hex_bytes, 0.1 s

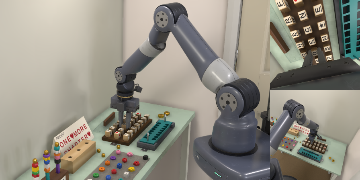R -29 792 1709, 0 100 0, 92 0 -40, 19. Base. Camera 836, 1 35 94, 100 -2 0

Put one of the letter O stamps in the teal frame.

7F6824762800800800FFF800800800
